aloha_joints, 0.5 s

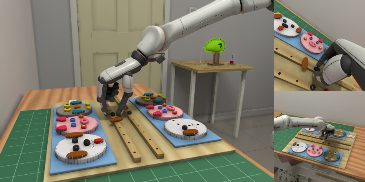R joints 26 29 86 24 32 -53, 751 -254 39, 9 0 -100, 99 -8 9, 6, tips 22 47 177, 22 86 178, 9 62 106, -14 57 93, -30 55 85. Torso joints 270. Base. Camera 909 497 321, -30 -92 -26, -95 31 1
[0.458, 0.510, 1.508, 0.417, 0.563, -0.932, 0.05, 0.022, 0.047, 0.177, 0.022, 0.086, 0.178, 0.009, 0.062, 0.106, -0.014, 0.057, 0.093, -0.030, 0.055, 0.085, 0.270, 0.000, 0.000, 0.000]

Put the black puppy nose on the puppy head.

[0.458, 0.510, 1.508, 0.417, 0.563, -0.932, 0.00, 0.021, 0.053, 0.177, 0.023, 0.081, 0.178, 0.009, 0.062, 0.106, -0.014, 0.057, 0.094, -0.030, 0.056, 0.084, 0.270, 0.000, 0.000, 0.000]
